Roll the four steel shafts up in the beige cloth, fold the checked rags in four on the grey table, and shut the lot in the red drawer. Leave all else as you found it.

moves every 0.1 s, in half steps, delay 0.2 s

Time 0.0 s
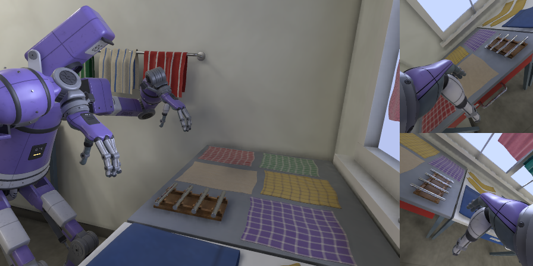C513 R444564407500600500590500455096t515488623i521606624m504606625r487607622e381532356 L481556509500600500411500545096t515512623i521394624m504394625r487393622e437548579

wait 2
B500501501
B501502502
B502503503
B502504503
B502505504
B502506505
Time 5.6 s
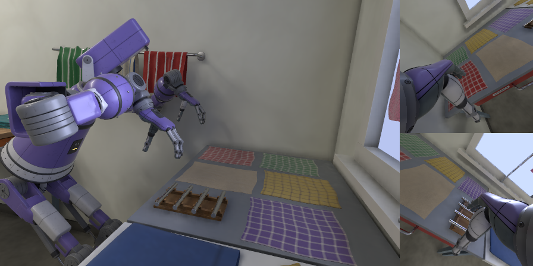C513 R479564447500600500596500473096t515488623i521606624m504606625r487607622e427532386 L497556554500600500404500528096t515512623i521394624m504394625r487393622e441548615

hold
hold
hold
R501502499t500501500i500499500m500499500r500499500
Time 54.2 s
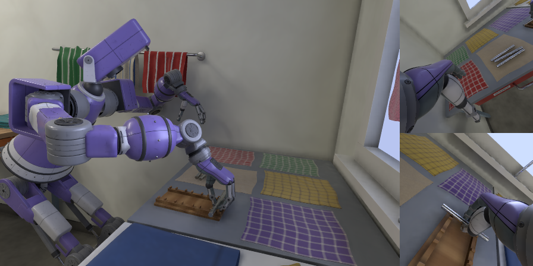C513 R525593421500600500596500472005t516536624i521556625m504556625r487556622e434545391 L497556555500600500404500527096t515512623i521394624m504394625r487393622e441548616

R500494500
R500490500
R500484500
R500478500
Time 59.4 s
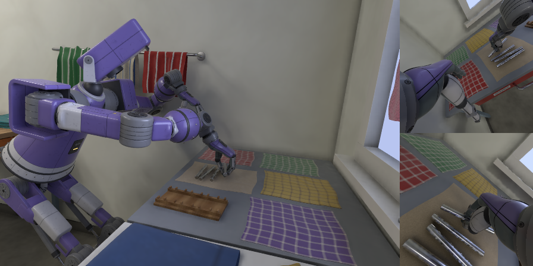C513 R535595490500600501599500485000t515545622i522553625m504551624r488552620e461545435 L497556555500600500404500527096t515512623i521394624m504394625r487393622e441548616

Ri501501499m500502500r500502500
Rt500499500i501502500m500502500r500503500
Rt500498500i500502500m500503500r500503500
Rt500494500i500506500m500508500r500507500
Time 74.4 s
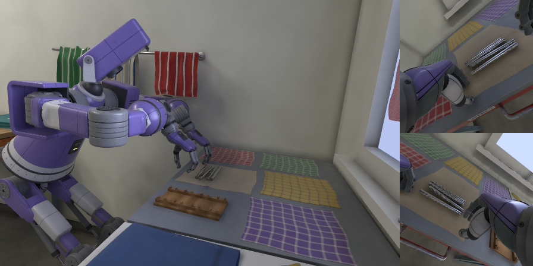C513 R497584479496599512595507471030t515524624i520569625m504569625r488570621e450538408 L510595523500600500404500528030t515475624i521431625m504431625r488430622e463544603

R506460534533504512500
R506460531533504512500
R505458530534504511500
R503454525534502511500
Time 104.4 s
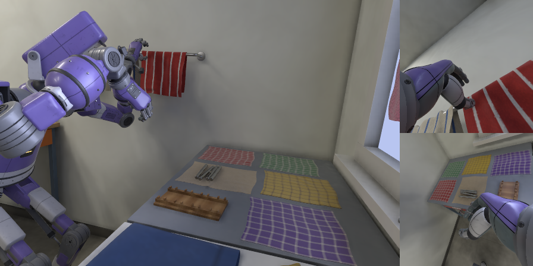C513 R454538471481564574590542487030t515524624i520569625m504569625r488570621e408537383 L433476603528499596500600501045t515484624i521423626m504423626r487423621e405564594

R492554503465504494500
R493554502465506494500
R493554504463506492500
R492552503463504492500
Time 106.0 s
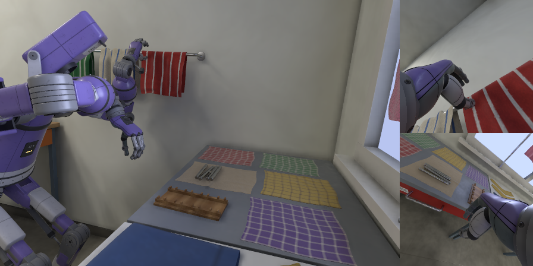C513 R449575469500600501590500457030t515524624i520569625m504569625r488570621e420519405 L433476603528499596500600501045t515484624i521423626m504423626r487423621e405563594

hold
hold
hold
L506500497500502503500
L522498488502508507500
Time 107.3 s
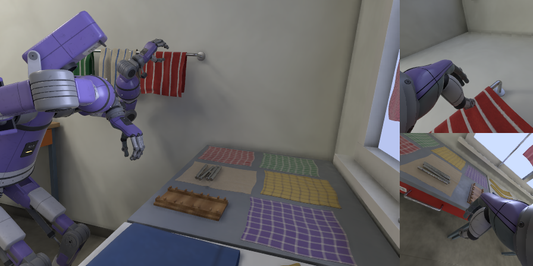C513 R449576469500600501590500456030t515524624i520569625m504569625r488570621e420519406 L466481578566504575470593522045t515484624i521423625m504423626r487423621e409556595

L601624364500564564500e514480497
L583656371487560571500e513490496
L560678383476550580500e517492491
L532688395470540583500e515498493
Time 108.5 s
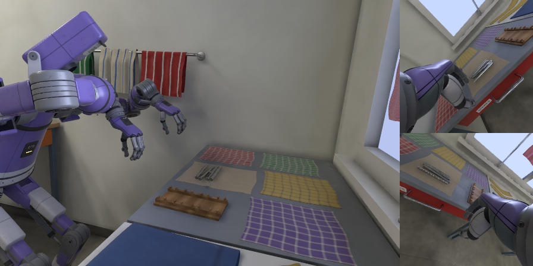C513 R449576469500600501590500456030t515524624i520569625m504569625r488570621e420519405 L478568521514599503411512544045t515484624i521423625m504423626r487423621e416550592

L483524492497500517500
L493508496499500507500
hold
L500500500
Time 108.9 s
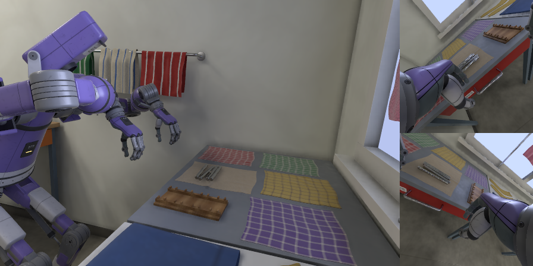C513 R449576469500600501590500456030t515524624i520569625m504569625r488570621e420519405 L473573518500600500410500544045t515484624i521423625m504423626r487423621e417550592

hold
B501500500
B508499504
B521497510
B536496518
B550494523
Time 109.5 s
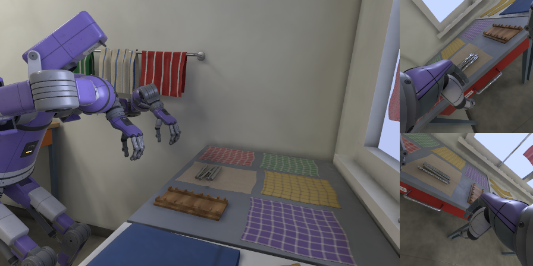C513 R450576470500600501590500457030t515524624i520569625m504569625r488570621e424519405 L474573519500600500410500543045t515484624i521423625m504423626r487423621e419550592

B558493527
B562493529
B561493530
B555494527
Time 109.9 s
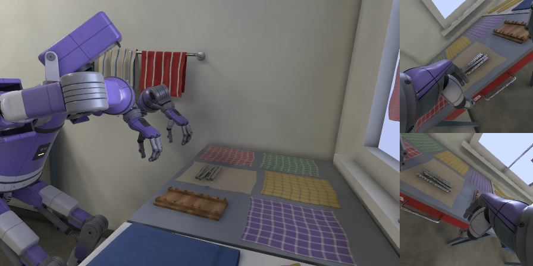C513 R471576469500600501593500463030t515524624i520569625m504569625r488570621e450519403 L491573520500600500407500537045t515484624i521423625m504423626r487423621e432550589

B544495522
R496498501499500499500 B532496516
B517497509
hold
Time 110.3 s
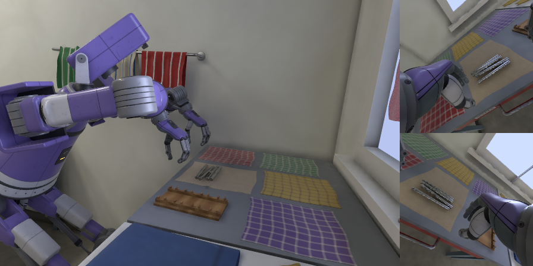C513 R492576471499600501595501470030t515524624i520569625m504569625r488570621e474519403 L508574523500600500405500530045t515484624i521423625m504423626r487423621e443550587

hold
hold
hold
hold
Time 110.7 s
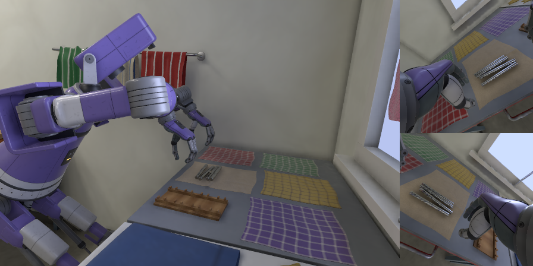C513 R494576471500600500596500471030t515524624i520569625m504569625r488570621e475519404 L510573523500600500404500529045t515484624i521423625m504423626r487423621e443550587

hold
hold
R501504501t500499500i501501500m500501500r500501500 L500504500t500495500i500504500m500504500r500503500
R501508501 L500510500t500494500i500505500m500506500r500505500
R501514504m500501500 L501518501t500494500i500505500
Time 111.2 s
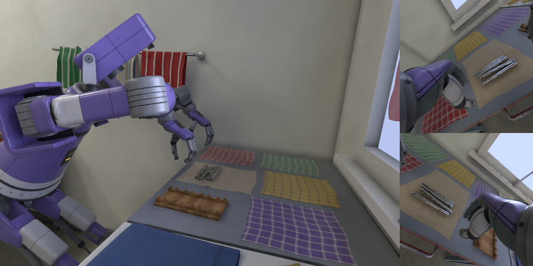C513 R494576471500600500596500471030t515524624i520570625m504569625r488570621e475519404 L510573523500600500404500529045t515483624i521423625m504423626r487423621e443550587

R503520508 L501524501m500501499r500504500
R504526510500498500500 L501532501t500496499i500503499m500501499
R504528510 L503536500500498500500t500499500i500501500m500501500
R504530510 L503536500t500497499i500502499m500502500
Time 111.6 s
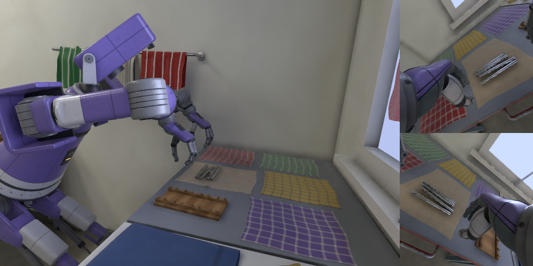C513 R495579472500600500596500471032t515523624i521570625m504570625r488571621e476521405 L510577523500600500404500529033t515477624i521429625m504429625r487428621e442551588

R504528510 L503534500t500498500i500501500
R504526510 L501532501t500501500i500499500m500499500
R504526507500498500500 L501530501i500499501m500499501
R503526506 L501528501m500499500
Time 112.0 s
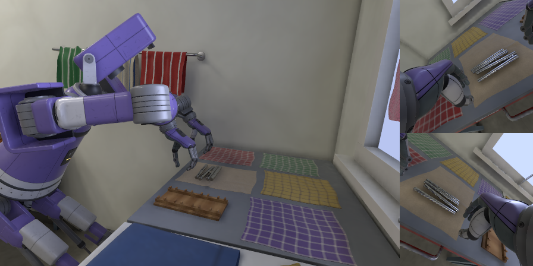C513 R496585474500600500596500472032t515523624i521570625m504570625r488571621e477524407 L511585523500600500404500528028t515474624i521431625m504430625r487429621e441552588

R501524501 L500526500
R501522501 L500522500
R500520503 L500520500
R499518501 L500518500
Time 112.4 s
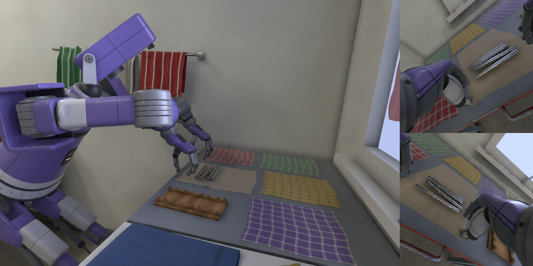C513 R497590475500600500596500472032t515523624i521570625m504570625r488571621e478527408 L511590523500600500404500528031t515476624i521430626m504429625r487429621e440553588

R500516500 L500516500
R501514499 L500514500
R500512500 L501512499
R500510500 L501510499
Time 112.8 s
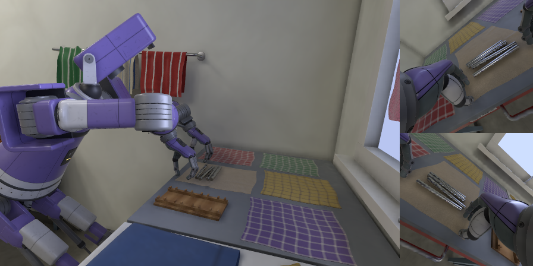C513 R497594475500600500596500473032t515523624i521570625m504570625r488571621e478529409 L511594524500600500404500528032t515476624i521430626m504429625r487429621e439553588

R500508500 L500508500
L500506500
R500504500
hold
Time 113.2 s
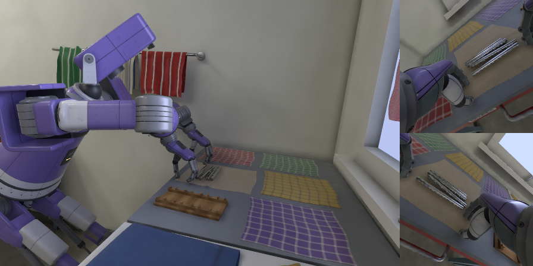C513 R497596475500600500596500472032t515523624i521570625m504570625r488571621e478530409 L511595523500600500404500528031t515476624i521430626m504429625r487429621e439554588

L499506501i500499500
hold
Lt500501501
Rt500503500i500499500m500498500r500498500 Lt500499500i500502500m500502500r500502500
R501504499500500497500t500505500i500497500m500496500r500496500 L500506500500500500500t500496500i500505500m500504500r500504500
R503504500499500496500m500496500r500496500 L503504500499500499500t500496500m500504500r500504500
R504504499499500496500t500504500i500497500m500495500r500496500 L503504500499500496500t500496500i500505500m500504500r500504500
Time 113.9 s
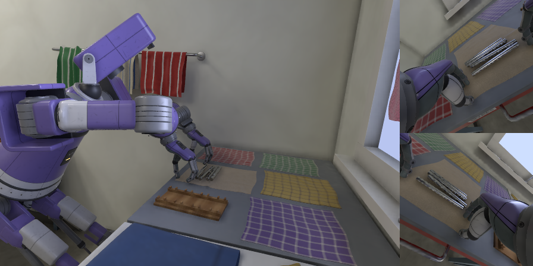C513 R497596475500600500596500473029t515525624i521569625m504568625r488569621e478530409 L511595523501600500404501528029t515475624i521432625m504431625r487431621e439554588

R504504499499500496500t500504500i500497500m500496500r500496500 Lt500496500i500505500m500504500r500504500
Rt501504500i500497500m500495500r500496500 L503506500t500496500i500505500m500504500r500504500
R504504499t501504500i500497500m500495500r500496500 L504506499499498499500t500496500i500505500m500504500r500504500
R506504497499500499500t500504500i500497500m500495500r500496500 Lt500496500i500505500m500504500r500504500
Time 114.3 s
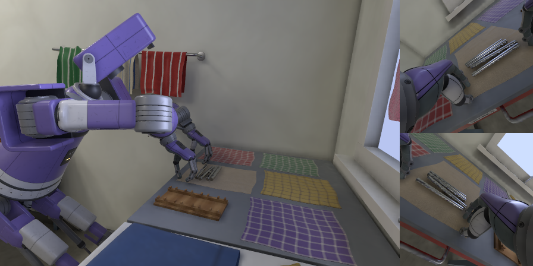C513 R497595475503600500596497473019t515529624i521565625m504563625r488564621e478530409 L512595523503600499404503528020t515472624i521438625m504436625r487436621e438554588

R506504497t500504500i500497500m500495500r500496500 L504506499t500495500i500505500m500504500r500504500
Rt500504500i500497500m500495500r500496500 Li500506500m500505500r500505500
R504504499t500504500i500497500m500495500r500496500 L506506500t501495500i500506500m500505500r500505500
R506504497t500504500i500497500m500495500r500496500 Lt500495500i500506500m500505500r500505500
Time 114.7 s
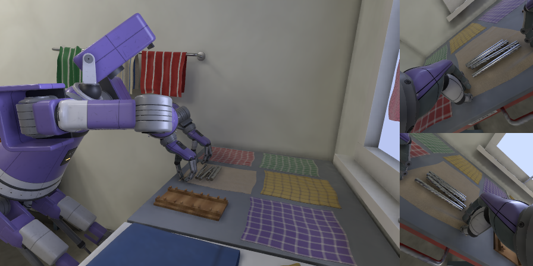C513 R498595475503600499596497473010t515534624i521562625m504556625r488559621e478530409 L512595523503600499404503527010t515468624i521444626m504441625r487441621e439554588

R506504497t500504500i500496500m500495500r500496500 L504506499t500495500i500506499m500505500r500505500
R504504499t500504500m500495500r500495500 L504506499t500495500i500506499m500505500r500505500
R504504499t500504500i500496500m500495500r500495500 Lt500494500m500505500r500505500
Rt500504500i500496500m500496500r500495500 Lt501494500m500505500r500505500
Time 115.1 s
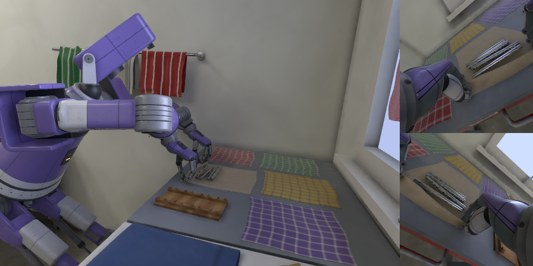C513 R498595475503600499596496473001t515539624i521558625m504550626r488554621e478530409 L513595523503600499404504527000t514463625i521451625m504448625r487448622e439555588

Rt500505500i500496500r500495500 L501506501t501492500m500504500
Rt500507499i500496500m500498499 Lt501491499
Rt500502499i500495500
Ri500495500 Lt502484494i499508497m500504498
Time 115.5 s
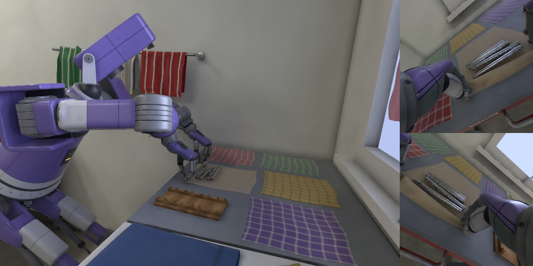C513 R499595475504600499596496473000t515539625i521554626m504549626r488548622e478530409 L513595523503600499404504528000t515461626i521452625m504452626r487452622e439555588

Ri499493499 Lt503472489i498514494m501507496
Rt501509497i499495498m500497498 Lt504466485i497518492m501509495
Rt502520493i498490496m501494497 L501506501
Rt503530487i498486493m501491495
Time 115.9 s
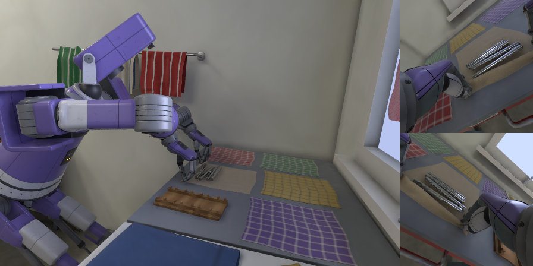C513 R499595475504600499596496473000t515538625i521551626m504549626r488547622e478530409 L513595523503600499404504528000t514457625i521452625m504453625r487453622e439555588

Rt504532485i499484492m501491495
Rm501490495
Rt505532486i502483492
hold
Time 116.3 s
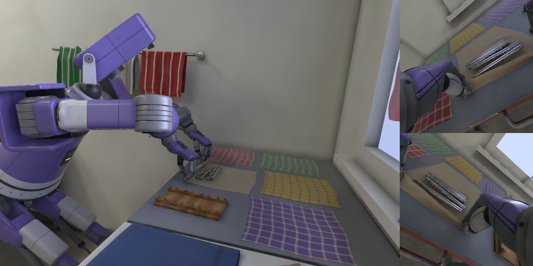C513 R499595475504600499596496473000t513540624i517552626m503548625r488547622e478530409 L513595523503600498404504528000t513455625i522452625m502454625r487453622e439555588

Rt505530486m503491495
hold
Rm502491495 Li497517492
L501502501t504483492i498507497m502502498r500495501
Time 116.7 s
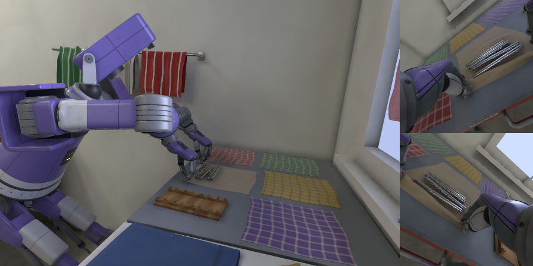C513 R499595475504600499596496473000t516542625i522553626m504548626r488547621e478530409 L513595523503600499404504528000t513455625i522452625m502454625r487453622e439555588

L501500501t503505499i499492500m501488501r500487501
R500504500 L499494501501500501500t503515500i500485500m500481501r500483500
L497488500t501520500i500483500m500482500r500481501
L499484499t500517500i500485500m501488499r500489499
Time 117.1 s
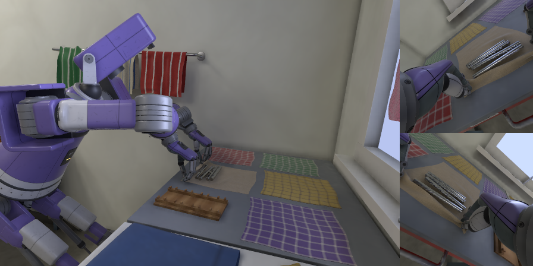C513 R499595475504600499596496473000t515542624i522553626m502547625r488547621e478530409 L513595523503600499404503527000t515459624i521445625m503443626r487441622e440555587

L501482499501500501500m501493500r500494499
L506482497t500504500
L507486496
L508488494
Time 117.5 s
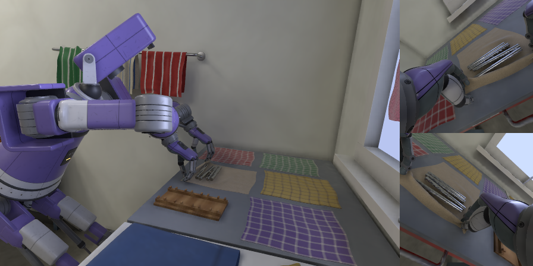C513 R499595475504600499596496473000t515542624i522553626m502547625r488547621e478530409 L513592522502600500404502528031t515476624i521430625m504430625r487430621e441555587

L511492494
L510494496
L507496496
hold
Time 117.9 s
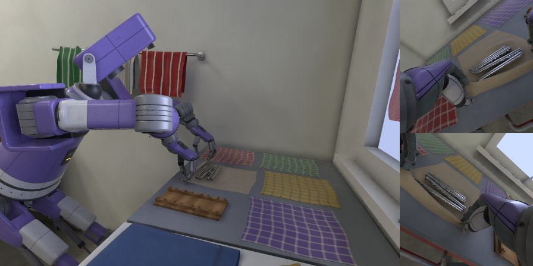C513 R499596475504600499596496473000t515542624i522553626m502547625r488547621e478530409 L515590521502600500404502528032t515477624i521430625m504430626r487429621e444557585

hold
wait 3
L500502500
L503506500499500501500
L507510498
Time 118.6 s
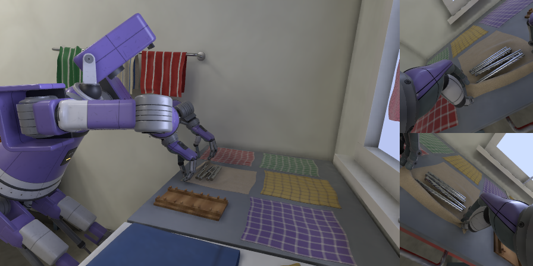C513 R499595475504600499596496473000t515542624i522553626m502547625r488547621e478530409 L516589521502600500404502528032t515477624i521430625m504430626r487429621e444557585

L507512498500500503500
L506514497
L504516499
L503518500
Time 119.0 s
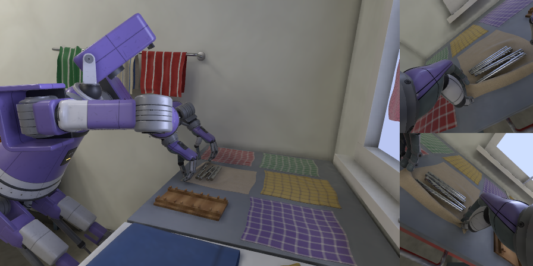C513 R499595475504600499596496473000t515542624i522553626m502547625r488547621e478530409 L517591521501600499404501528032t515477624i521430625m504430626r487429621e445559584

L500518500
L500516500
L500512500
L500508500
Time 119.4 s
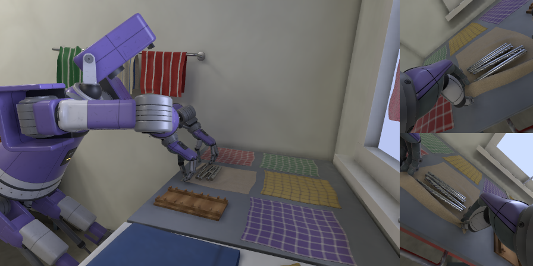C513 R499595475504600499596496473000t515542624i522553626m502547625r488547621e478530409 L517595521501600499404501528032t515477624i521430625m504430626r487429621e444560584

L500506500
hold
hold
hold
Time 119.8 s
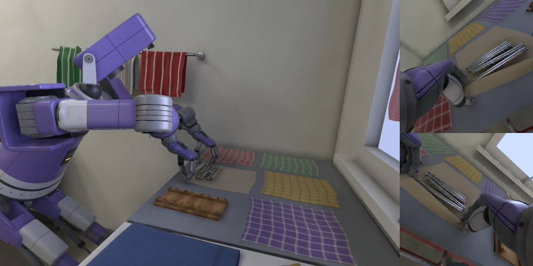C513 R499595475504600499596496473000t516542624i522553626m502547625r488547621e478530409 L517595521501600499404501528032t515477624i521430625m504430625r487429621e444560584

Li500499501m500499500
hold
Lt500499501m500501500
L499506501t500495500i500505500m500505500r500505500
Li500506500
Lt500493500i500507500m500505500
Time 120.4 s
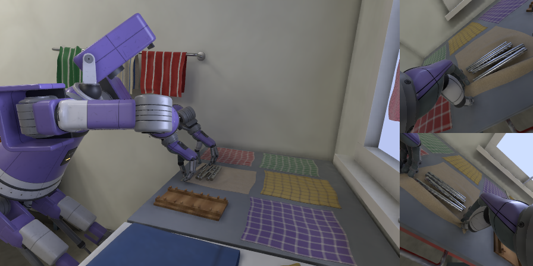C513 R499595475504600499596496473000t516542624i522553626m502547625r488547621e478530409 L517595521501600499404501528032t515477625i521431626m504430625r487429621e444560584

Li500506500m500505500r500505500
Lt500495500i500507500m500505500
Lt500494500i500507500m500505500r500505500
Lt500494499i500508499m500505500r500505500
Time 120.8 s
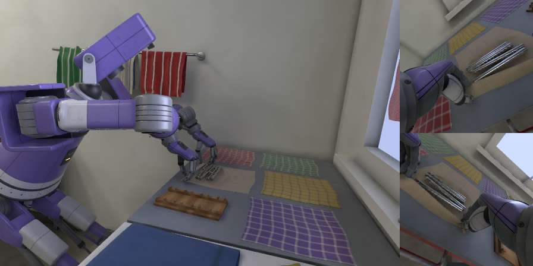C513 R499595475504600499596496473000t516542624i522553626m502547625r488547621e478530409 L517595521501600499404502528019t515471625i521437626m504437625r487436621e444560584

Lt500494500i500508499m500505500r500505500
Lt500494500i500508499m500505500r500505500
Li500507499m500505500r500505500
Lt500494500i500507499m500505500r500505500
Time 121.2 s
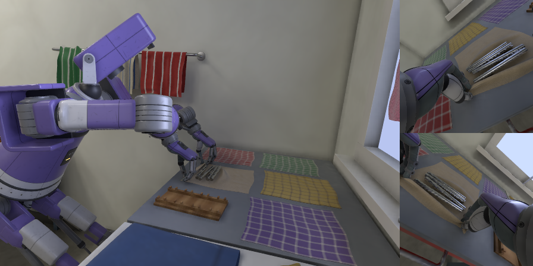C513 R499595475504600499596496473000t516542624i522553626m502547625r488547621e478530409 L517595521502600499404502528006t515465625i521445626m504443625r487442621e444560584

Lt500493500i500506499m500506500r500505500
L499508501t500492499m500506500r500505500
Lt500491499r500505500
Lt501488496i499506498m500503498
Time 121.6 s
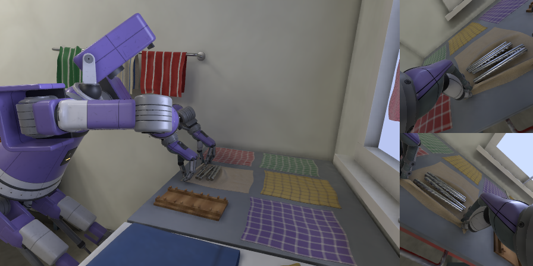C513 R499595475504600499596496473000t516542624i522553626m502547625r488547621e478530409 L517595521501600499404501528000t515462626i522450626m504450626r487448622e444560584

Lt502477491i498512495m501506496
Lt504466485i497516492m501510494
Lt504466485i497516492
hold
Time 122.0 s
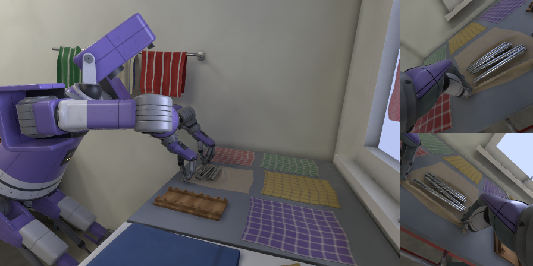C513 R499595475504600499596496473000t515542624i522553626m502547625r488547621e478530409 L517595521501600499404501528000t513457625i522453625m504453625r487452622e444560584

Lm502507497
L499506501
hold
Lm502508496
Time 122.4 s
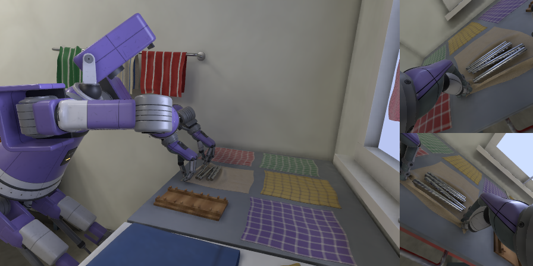C513 R499595475504600499596496473000t515542624i522553626m502547625r488547621e478530409 L517596521501600499404501528000t513452624i522452625m503454625r487453622e444560584

L499506501
hold
L497506500
L497506500
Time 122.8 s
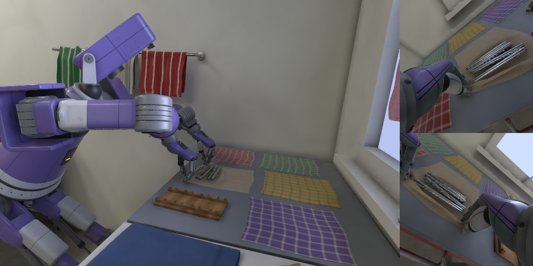C513 R499595475504600499596496473000t515542624i522553626m502547625r488547621e478530409 L517595521501600499404501528000t515452624i522451625m506453625r487453622e444560584

hold
L497506500
L496506501
hold
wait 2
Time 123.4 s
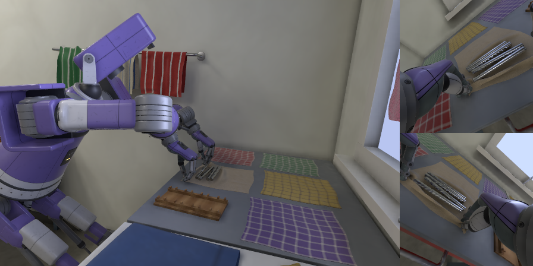C513 R499595475504600499596496473000t515542624i522553626m502547625r488547621e478530409 L516595521501600499404501528000t515452624i522450626m506453625r487453622e443559585

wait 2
R500502500
R500500500 L500502500
R501496499500500503500 L500500500
R501492499 L499494499
R504486499 L499490499
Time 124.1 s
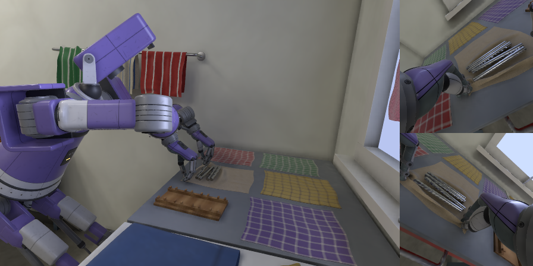C513 R499595475503600499596497473000t515542624i522553626m502547625r488547621e478529409 L516595521501600499404501528000t515452624i522450626m506453625r487453622e443559585

R503484500500500503500 L500486500
R504484499501500504500 L500486500501500501500
R503486500 L500488500
R503490500 L500492500
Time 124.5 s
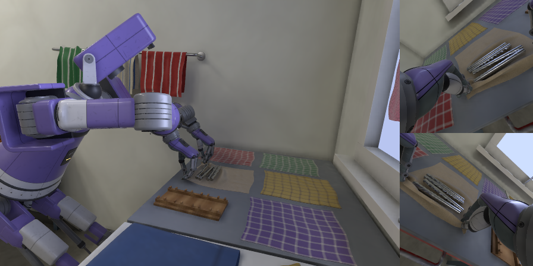C513 R500592474501600499596499473000t515542624i522553626m502547625r488547621e478528408 L516593521500600500404501528000t515452624i522450626m506453626r487453622e444559585

L500494500
R500498500
hold
hold
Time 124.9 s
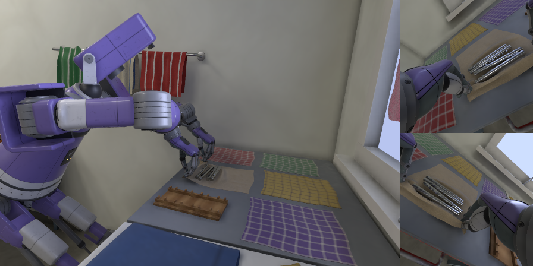C513 R500591474501600500596499473000t515542624i522553626m502547625r488547621e478527407 L516592521500600500404500528000t515452624i522450626m506453626r487453622e445559584

hold
L501500501499500499500t503477489i497516493m499507496r500498500
L503498500499500496500t501497497i499500499m498494499r500492500
L504496499498500490500t500520501i500482501m499479500r500478501
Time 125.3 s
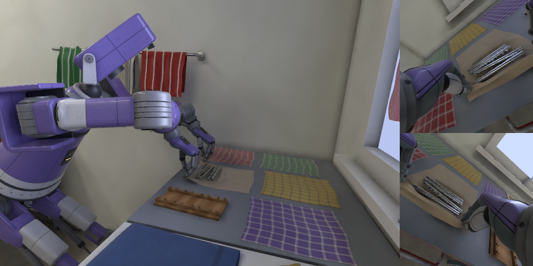C513 R500591474501600500596499473000t515542624i522553626m502547625r488547621e477527407 L516592521500600500404500528000t515452624i522450626m506453626r487452622e445559584

L507494496497500486500t501527501i501479500m499477501r500478501
L508494494494500483500t501523501i500484499m500482501r501486500
L507494496494500483500t500514500i499488499m499489500r501491499
L507500496494500483500
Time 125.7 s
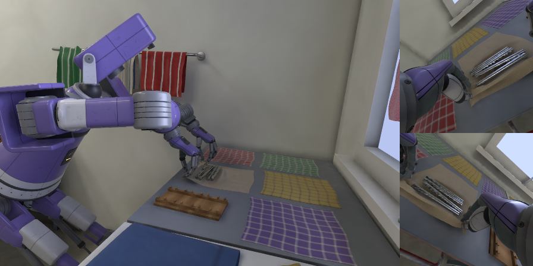C513 R500591474501600500596499473000t515542624i522553626m502547625r488547621e477527407 L518591520509600497404510527028t515474625i523432626m504431626r487430622e442558586

L507506496495500485500t500504500
L504514496497500489500m500499500
L501516499
L500516500e497496503
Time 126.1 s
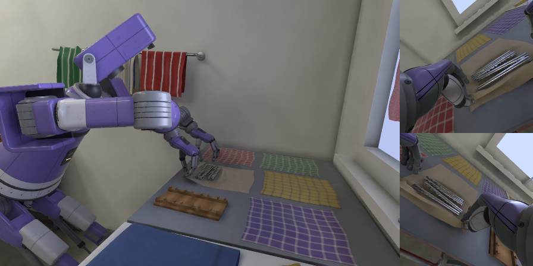C513 R500591474501600500596499473000t515542624i522553626m502547625r488547621e477527407 L519591519519598494406520527040t515480625i521425626m504426625r488425622e439557587

L500514500
L500510500
hold
L501506501
